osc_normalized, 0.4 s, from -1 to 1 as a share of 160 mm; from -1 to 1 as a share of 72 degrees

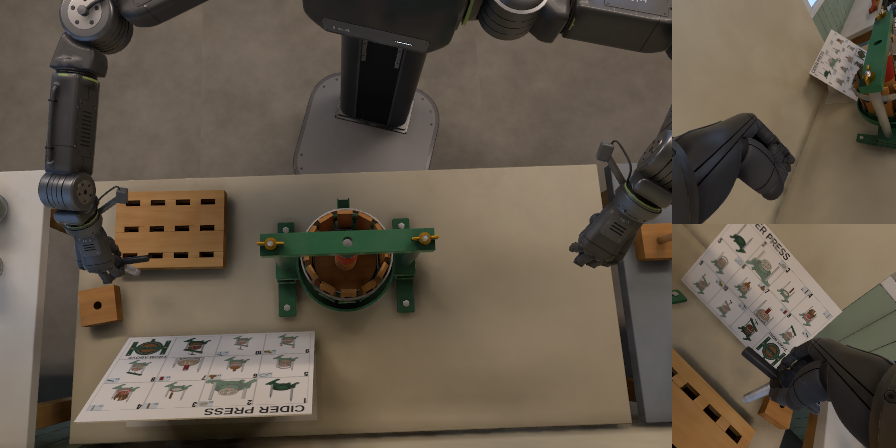R 617 -398 924, 0 0 -100, 93 38 0, 20, tips 14 28 105, 19 59 105, 2 60 104, -8 34 56, -18 33 50. L 432 398 1142, 9 -3 -100, -94 34 -10, 0, tips 18 -37 67, 15 -40 105, 5 -37 62, -8 -34 55, -19 -32 50. Base. Camera 675 64 2048, -20 -5 -98, -24 97 0

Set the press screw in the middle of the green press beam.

[-0.221, 0.403, 0.351, -0.001, 0.000, -0.007, 0.89, 0.000, 0.000, 0.000, 0.000, 0.000, 0.000, 0.000, 0.000, 0.000, 0.000, 0.000, 0.000, 0.000, 0.000, 0.000, 0.000, 0.000, 0.000, 0.000, 0.000, 0.000, 1.00, 0.000, 0.000, 0.000, 0.000, 0.000, 0.000, 0.000, 0.000, 0.000, 0.000, 0.000, 0.000, 0.000, 0.000, 0.000, 0.000, 0.000, 0.000]
